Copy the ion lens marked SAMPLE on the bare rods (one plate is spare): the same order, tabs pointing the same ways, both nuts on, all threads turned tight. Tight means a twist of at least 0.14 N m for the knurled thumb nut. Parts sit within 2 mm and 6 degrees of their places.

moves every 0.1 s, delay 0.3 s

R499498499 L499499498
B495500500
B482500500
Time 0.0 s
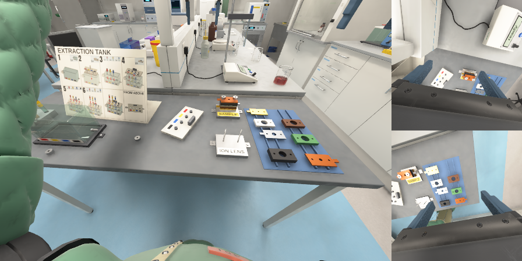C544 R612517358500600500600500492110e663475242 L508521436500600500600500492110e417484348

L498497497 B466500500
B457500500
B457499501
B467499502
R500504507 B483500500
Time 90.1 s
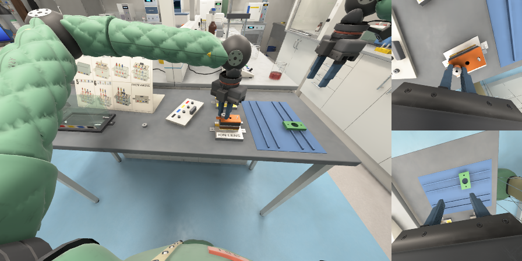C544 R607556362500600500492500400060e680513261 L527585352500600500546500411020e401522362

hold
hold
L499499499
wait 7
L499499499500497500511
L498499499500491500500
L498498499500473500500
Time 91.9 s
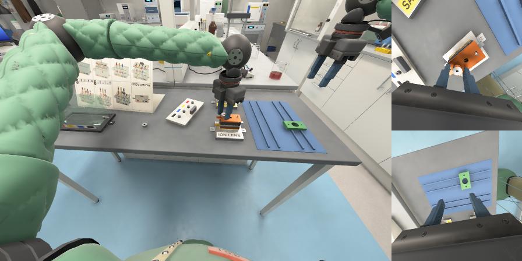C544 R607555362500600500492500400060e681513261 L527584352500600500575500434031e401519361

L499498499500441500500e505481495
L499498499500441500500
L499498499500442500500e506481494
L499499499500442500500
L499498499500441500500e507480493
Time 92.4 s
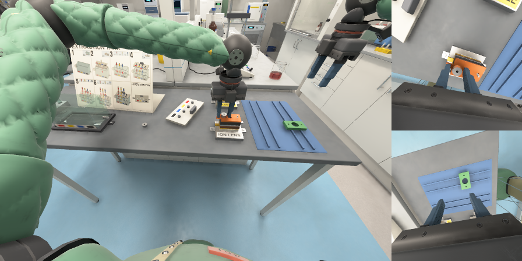C544 R607555362500600500492500400060e681513261 L527585352500600500598500522031e402509358

L499498499500443500500
L499498499501443500500e508479492
L499499499500441500500e510477490
L499498499500442500500
L499498499500441500500
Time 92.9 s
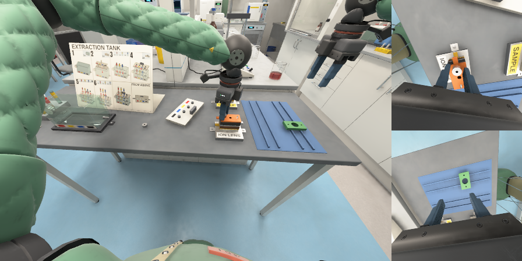C544 R607555362500600500492500400060e680513261 L527585352500600500530500595031e405497353

L499498499501441500500e513476489
L499499499500441500500e515473486
L499498499500442500500
L499498499500443500500
L499498499500442500500e520472483
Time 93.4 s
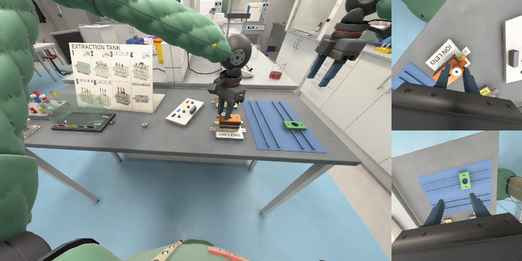C544 R607555363500600500492500400060e680513261 L527584352500600500432500573031e409482345

L499499499500442500500
L499498499501441500500
L499499499500442500500
L499498499500441500500e530471476
L498498499500446500500
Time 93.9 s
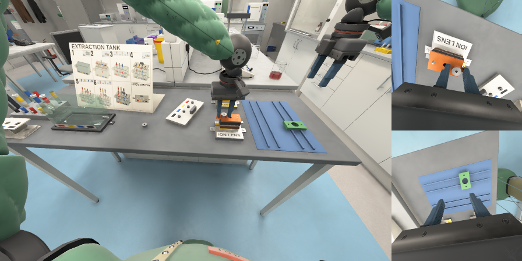C544 R607555363500600500492500400060e680513261 L527584352500600500402500479031e418466334

L499498499500464500500
L499499499500486500500
L498499500
hold
hold
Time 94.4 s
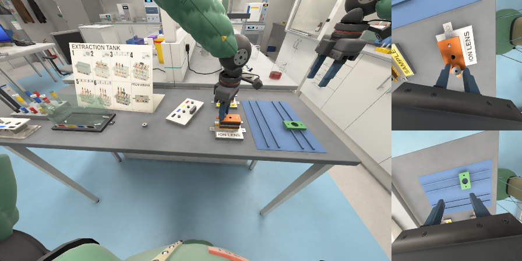C544 R607555363500600500492500400060e680513262 L527584352500600500450500413031e427454324

hold
hold
L500498498
hold
hold
